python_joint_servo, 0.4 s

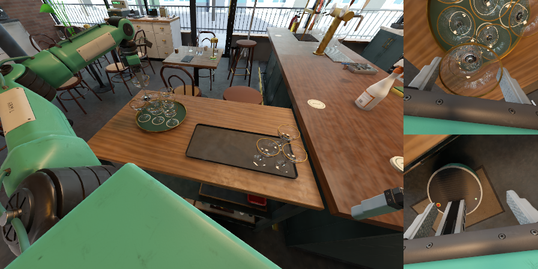R joints 113 60 -80 140 -60 100 -97, 349 -223 281, 0 -1 -100, 0 -100 1, 110. L joints 127 79 -115 81 94 -101 -30, 535 667 244, 1 0 -100, -50 -87 0, 89. Torso joints 621. Base. Camera 143 51 563, 57 36 -74, 53 -85 0
right.servo_j([1.967, 1.055, -1.389, 2.447, -1.055, 1.741, -1.686])
right.gripper.move(0.110)
left.servo_j([2.225, 1.386, -2.011, 1.405, 1.646, -1.763, -0.521])
left.gripper.move(0.089)
torso.move(0.621)
base.move(0.000, 0.000, 0.000)

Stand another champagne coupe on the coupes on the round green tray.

right.servo_j([1.967, 1.056, -1.389, 2.448, -1.056, 1.741, -1.686])
left.servo_j([2.238, 1.398, -2.074, 1.423, 1.650, -1.712, -0.519])
left.gripper.move(0.085)
